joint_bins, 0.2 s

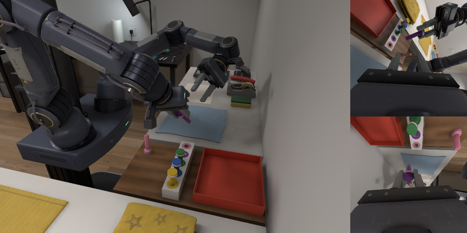R joints -4 14 -9 102 27 52 68, 483 -154 188, 27 60 -75, -96 9 -27, 26. L joints 16 58 54 66 -2 79 -21, 513 -17 197, -35 -79 -51, -57 -25 78, 44. Torso joints 432. Base. Camera 623 -733 529, -23 83 -51, 97 26 -1

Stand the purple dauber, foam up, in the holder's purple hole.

109 136 123 118 93 131 163 0 121 121 119 124 116 134 132 102 128 128 128 128
